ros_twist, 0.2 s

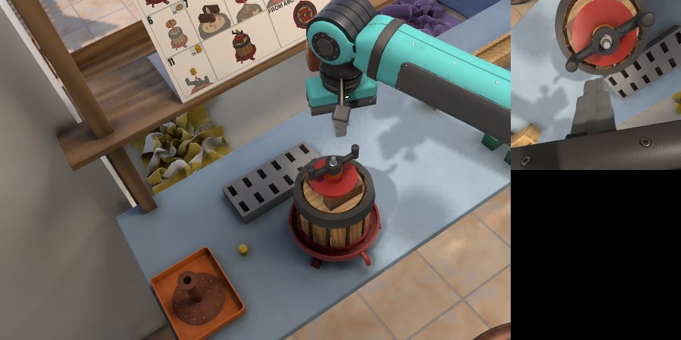R 595 318 315, 0 0 -100, 23 97 0, 0. Camera 78 583 989, 59 -11 -80, -35 -93 -13

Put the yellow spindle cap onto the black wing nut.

twist: {linear: {x: 0.005, y: 0.218, z: -0.053}, angular: {x: -0.01, y: -0.01, z: 0.34}}
gripper: {position: 0.040}
